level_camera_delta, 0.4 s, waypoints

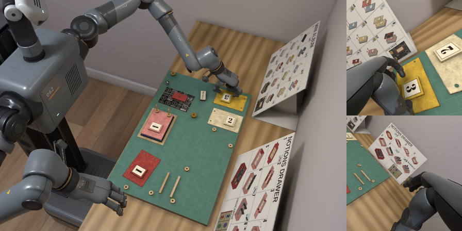R -197 900 368, 0 100 1, 99 0 -13, 96, tips 17 -13 122, 29 106 123, 6 107 125, -18 107 121. L 243 1162 967, 0 100 0, -98 0 18, 33, tips 17 -12 111, 27 -81 112, 6 -44 75, -13 -40 66. Base. Camera 1205, 0 81 59, 100 0 0

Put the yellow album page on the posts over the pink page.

Rt500500500 L501511495501501500499t500500500i500501500m500500501r500500500 B500500500
